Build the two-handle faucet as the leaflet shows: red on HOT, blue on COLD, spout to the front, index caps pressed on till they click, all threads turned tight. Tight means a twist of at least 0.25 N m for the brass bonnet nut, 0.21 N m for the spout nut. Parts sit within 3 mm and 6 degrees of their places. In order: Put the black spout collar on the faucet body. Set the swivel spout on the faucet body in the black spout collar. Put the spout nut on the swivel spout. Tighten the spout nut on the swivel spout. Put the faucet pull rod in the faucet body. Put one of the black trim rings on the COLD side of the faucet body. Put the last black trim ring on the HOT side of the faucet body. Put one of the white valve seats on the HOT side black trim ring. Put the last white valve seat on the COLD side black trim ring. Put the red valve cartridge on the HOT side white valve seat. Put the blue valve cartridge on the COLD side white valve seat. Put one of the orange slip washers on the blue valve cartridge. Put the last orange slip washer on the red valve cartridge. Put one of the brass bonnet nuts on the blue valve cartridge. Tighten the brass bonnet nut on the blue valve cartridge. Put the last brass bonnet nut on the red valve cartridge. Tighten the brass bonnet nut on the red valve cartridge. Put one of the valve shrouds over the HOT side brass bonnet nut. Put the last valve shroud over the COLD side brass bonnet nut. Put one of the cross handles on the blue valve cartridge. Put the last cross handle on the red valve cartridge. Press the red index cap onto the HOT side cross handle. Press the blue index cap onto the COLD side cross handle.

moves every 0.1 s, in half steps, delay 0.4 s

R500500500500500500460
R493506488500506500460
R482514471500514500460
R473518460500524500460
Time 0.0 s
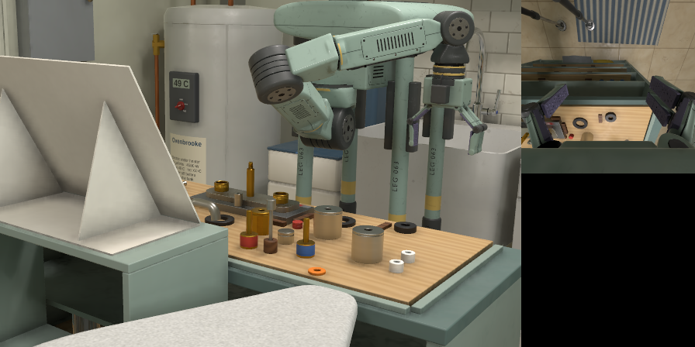C514 R595575614500600500580500440120e508537610

R469520455500532500460
R469522453500536500460
R468522451500538500500
R469522453500536500500
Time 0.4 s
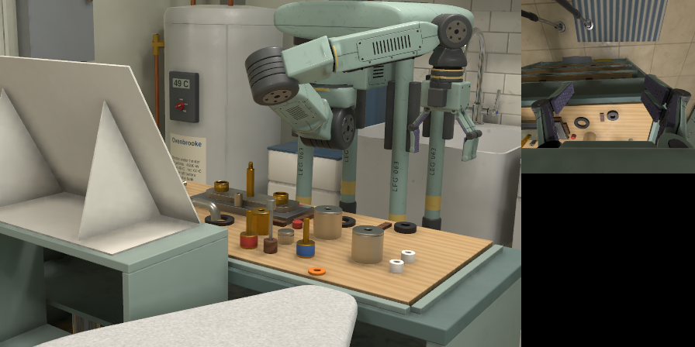C514 R593577610500600500575500434103e506538610

R471522454498536501500
R471522454498536501500
R469520453499536498500
R468520454499538498500
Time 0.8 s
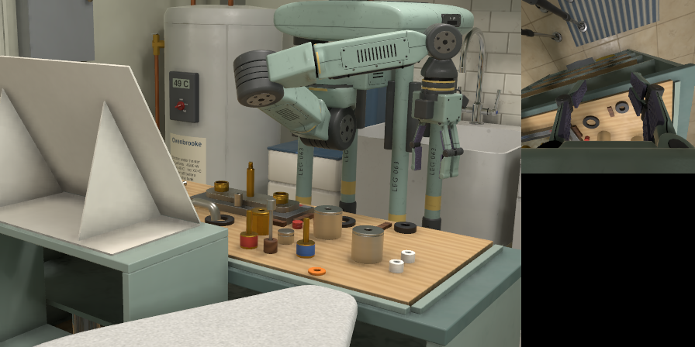C514 R586581600500600501555501416066e500540613

R468522454500538500500
R471522454498536501500
R469522453498536501500
R472524459500532500500
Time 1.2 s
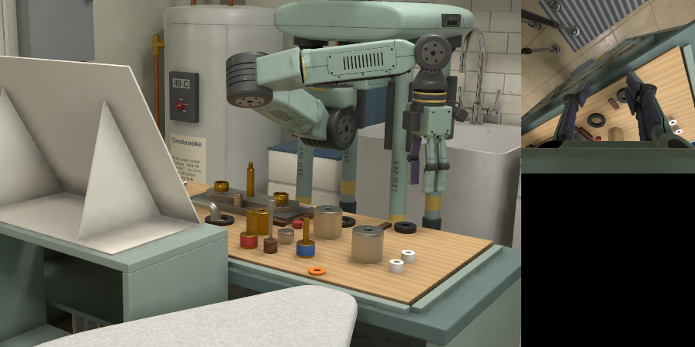C514 R579587588500600500527500404058e494541616

R477526465500526500500
R486522476498516501500
hold
R500500500499502498500
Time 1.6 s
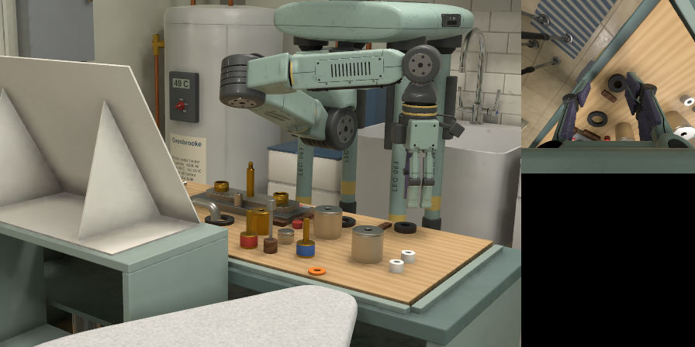C514 R573591579500600500503500400058e492542617

hold
R500500500500500500500
hold
R500500500
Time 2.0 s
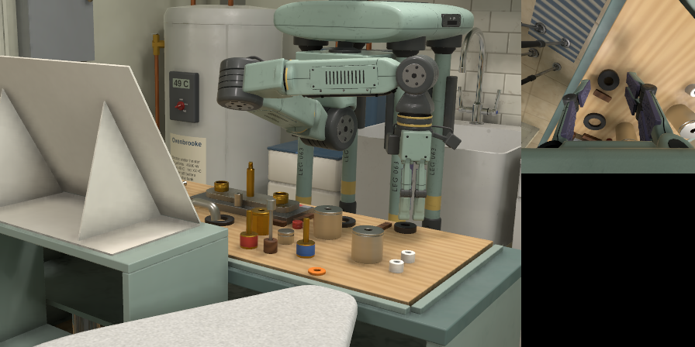C514 R570594575500600500493500400058e491543618

hold
hold
R500502500
R497516500
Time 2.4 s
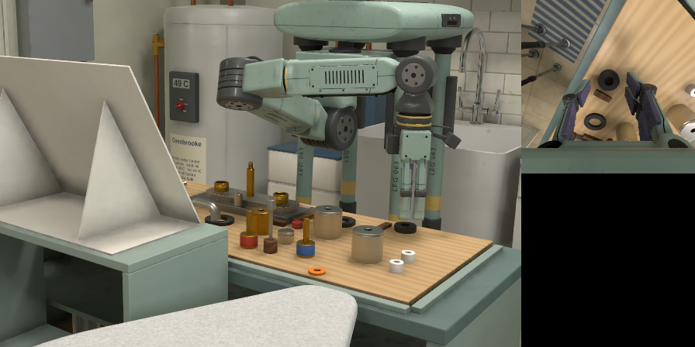C514 R570594575500600500493500400058e491543618

R494530499
R494532499
R497528500
R500516500
hold
R500500500
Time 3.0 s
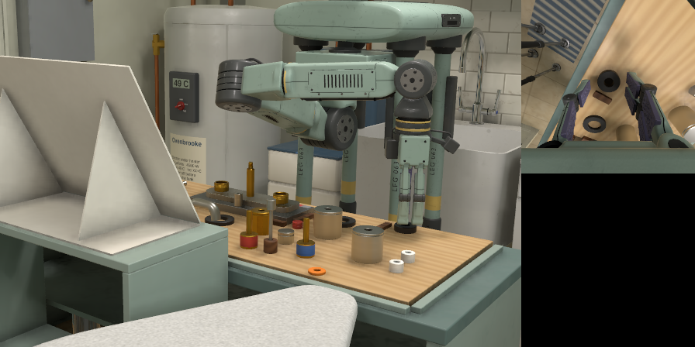C514 R570598575500600500493500400058e490545618

R500500500500500500473
hold
hold
hold
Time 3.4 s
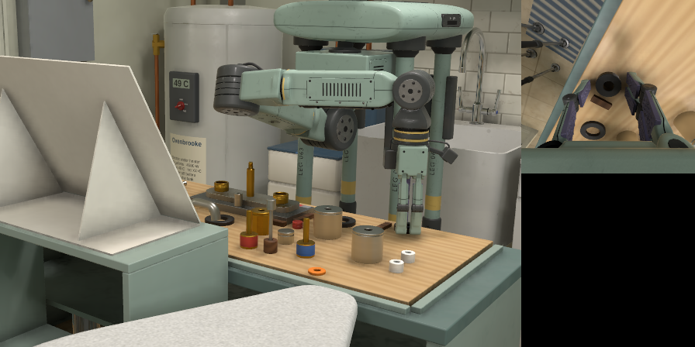C514 R569601575500600500493500400058e490546617

hold
hold
hold
R500500500500500500491
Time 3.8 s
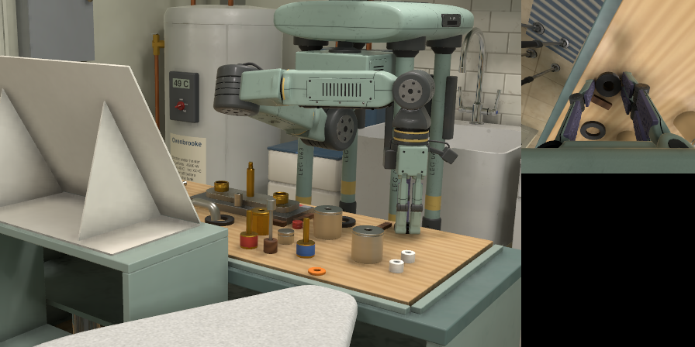C514 R569601575500600500493500400040e490546617

hold
hold
hold
hold
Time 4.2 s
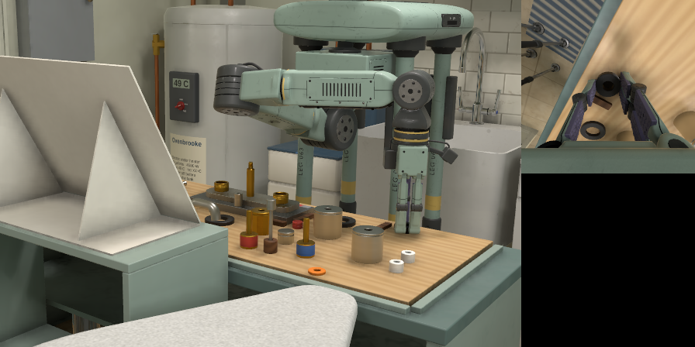C514 R569601575500600500493500400038e490546617

R496474501500496500500
R487450506500492500500
R465442518500482500500
R441448529500474500500
R421456538500468500500
R410466542501466502500
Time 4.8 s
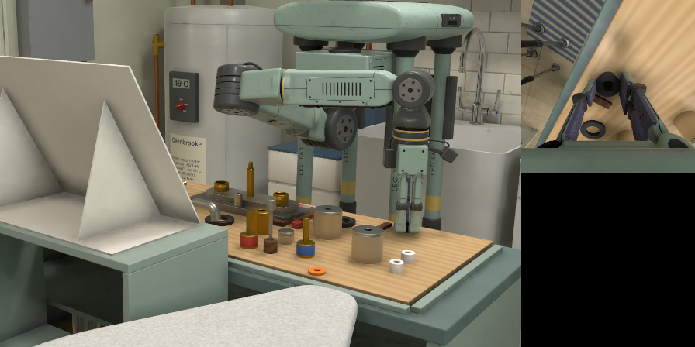C514 R569599575500600500494500400038e490546618

R407470544501466502500
R407470544501468502500e443506576
R407470544503466500500e450494584
R406468545503466500500e456484595
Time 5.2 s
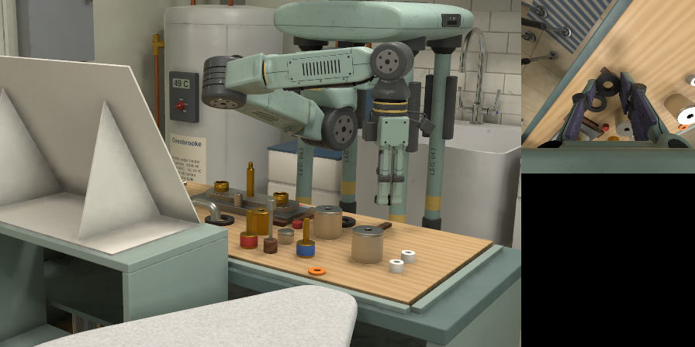C514 R558588581500600499511499401038e481543627

R407470544501466502500e463488594
R407470544501466502500e470488596
R407468544501466502500e475488597
R406470545501466502500e482484599
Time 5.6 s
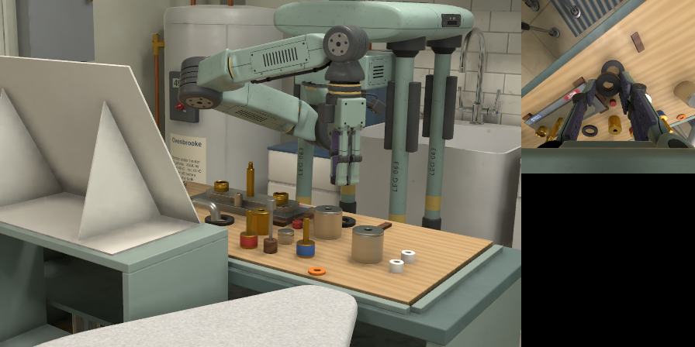C514 R538581591501600499536499407038e468545644

R406478545501466502500e490486598
R409488543501468502500e494494592
R430504534501478502500e498498574
R455518521501488502500e501494553
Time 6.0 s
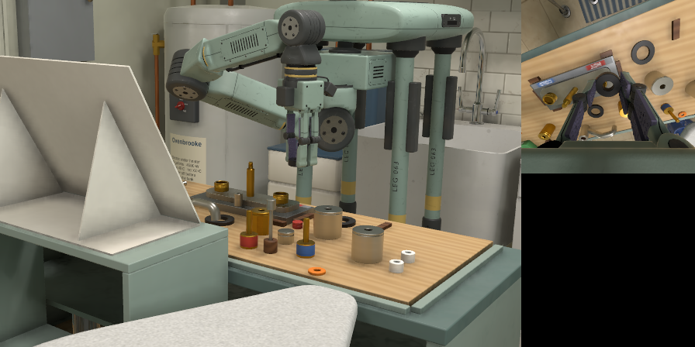C514 R515574601501600499561499421038e460542670

R478516510501494502500e503494529
Re500498510
hold
hold
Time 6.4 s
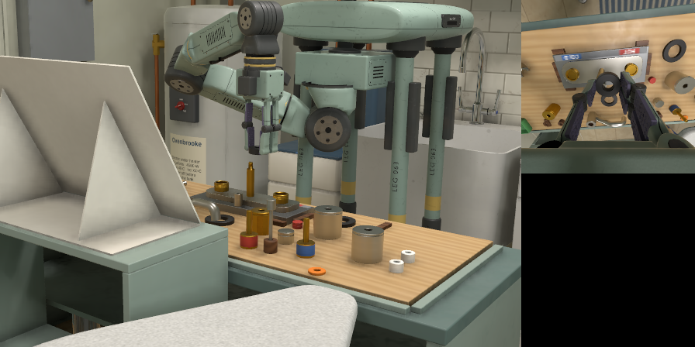C514 R498572610500600500575500434038e459541687

hold
hold
hold
R500502500
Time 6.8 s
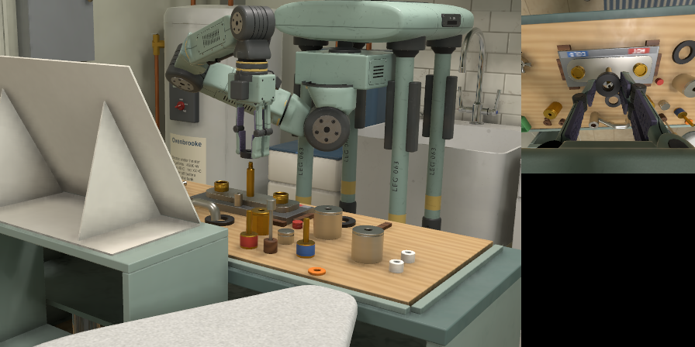C514 R496574610500600500576500435038e459541688

R500504497
R500506497
R502508499
R500510500
R500512500
R500512500
R500512500
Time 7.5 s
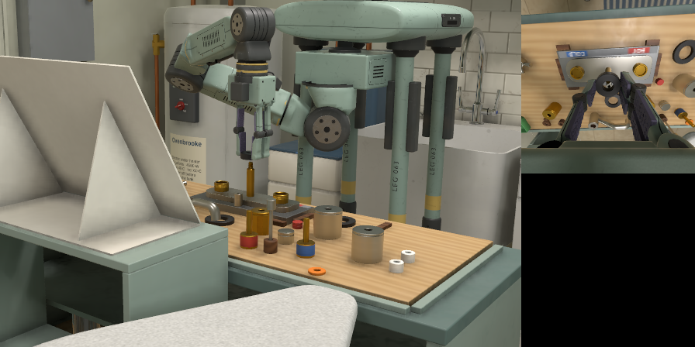C514 R496575610500600500576500435038e459541688

R500512500
R500512500
R500512500
R500510500
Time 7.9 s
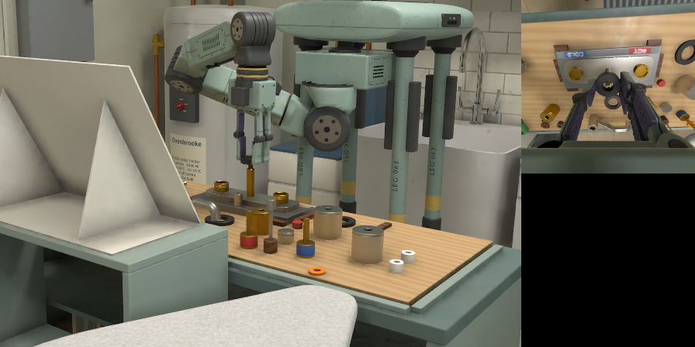C514 R496577610500600500576500435038e459542688

R500510500
R500512500
R500512500
R500510500
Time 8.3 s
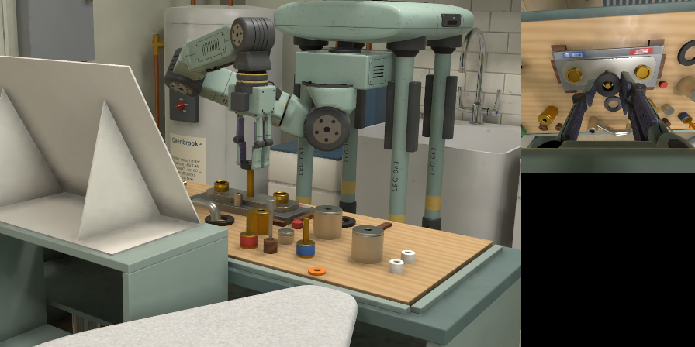C514 R496580610500600500576500435038e458543688

R500510500
R500512500
R500512500
R498512501
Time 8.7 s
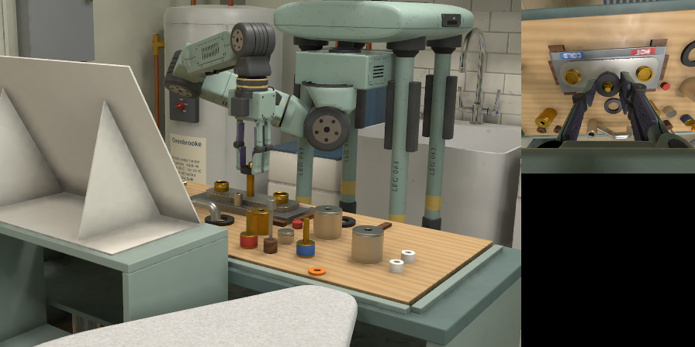C514 R496582610500600500576500435038e458545688

R498510501
R500510500
R502512499
R502512499
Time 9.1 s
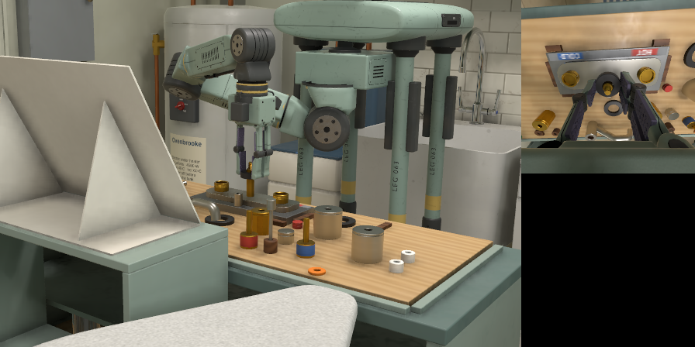C514 R496585610500600500576500435038e457546688

R500512500
R500510500
R500512500
R500512500
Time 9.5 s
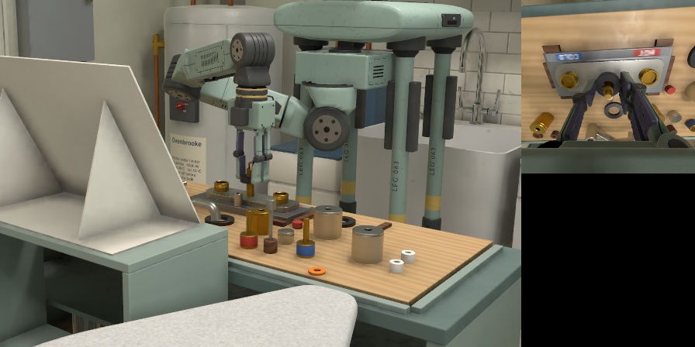C514 R496587610500600500576500435038e457547688

R500510500
R500510500
R500512500
R498512501
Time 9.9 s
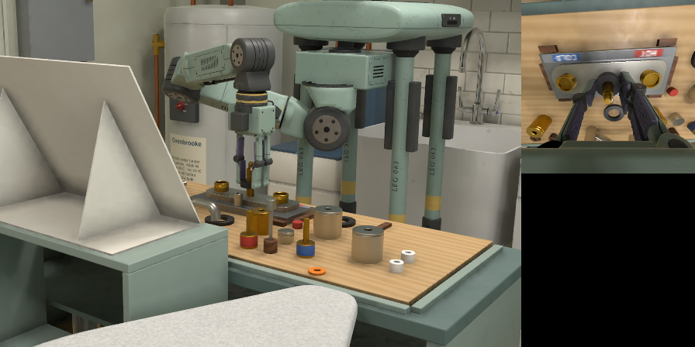C514 R496590610500600500576500435038e457548689

R498512501
R500510500e499500506
R502508499e499498506
hold
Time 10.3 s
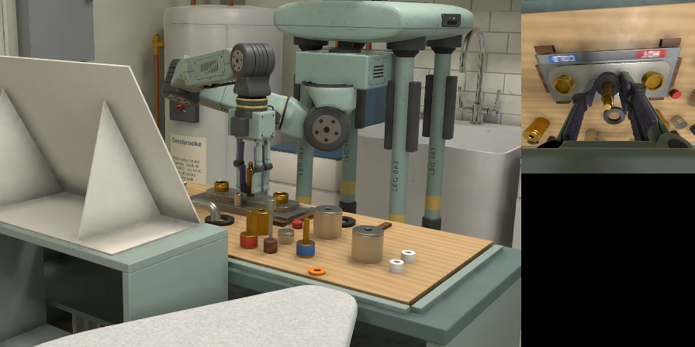C514 R496592610500600500576500435038e456550689

R500502500
hold
hold
R500502500500500500510
